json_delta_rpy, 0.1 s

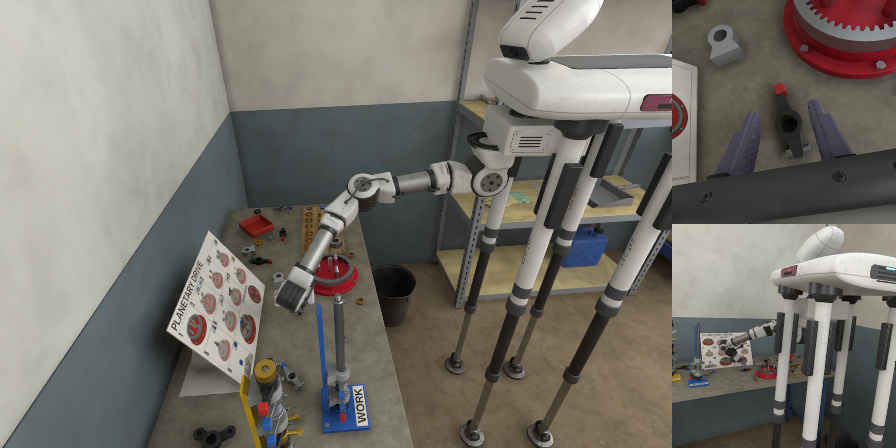R 797 177 50, 11 -70 -71, -99 -15 0, 46. Base. Camera 590 980 845, 8 -84 -54, -100 -7 -3

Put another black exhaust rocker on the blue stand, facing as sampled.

{"arm": {"position": {"x": 0.3, "y": -0.3, "z": -7.1}}}
